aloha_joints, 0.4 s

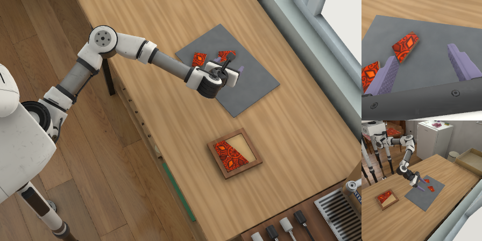R joints -17 106 102 89 127 83 -99, 909 -182 77, 75 29 -60, 37 -93 0, 77. Torso joints 477. Camera 110 -835 1716, 29 33 -90, 74 -67 -1
[-0.305, 1.855, 1.779, 1.561, 2.216, 1.453, -1.735, 0.70, 0.477]

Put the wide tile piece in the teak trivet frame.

[-0.192, 1.799, 1.828, 1.276, 2.188, 1.577, -1.788, 0.70, 0.477]
